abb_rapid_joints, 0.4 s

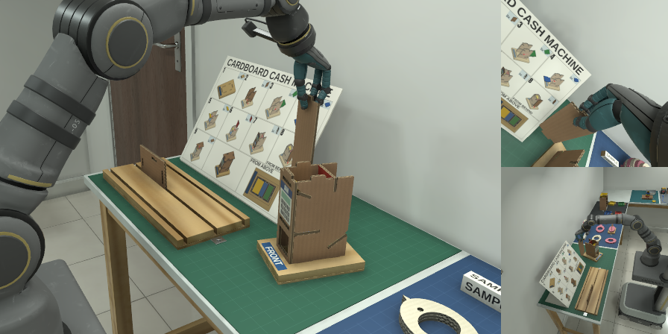R joints -6 30 12 60 -15 56 20, 620 126 238, -2 3 -100, 100 0 -2, 2, tips 13 31 105, 18 47 106, 3 45 106. Torso joints 486. Base. Camera 34 -547 473, 52 76 -38, 83 -56 3
MoveAbsJ [-5.9,30.4,11.8,59.9,-15.5,55.6,19.8], vmax, fine, tool0;
g_MoveTo 2.3;
Set_thumb [12.7,30.9,104.9];
Set_index [17.6,46.8,105.6];
Set_middle [3.4,44.7,105.7];
Set_torso [485.8];
Set_base [0.0,0.0,0.0];

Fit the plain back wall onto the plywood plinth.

MoveAbsJ [3.0,32.9,9.6,63.8,-17.6,47.7,21.2], vmax, fine, tool0;
g_MoveTo 0.0;
Set_thumb [12.6,35.0,103.9];
Set_index [17.4,45.2,105.0];
Set_middle [3.5,42.3,104.9];
Set_base [0.1,0.0,0.0];
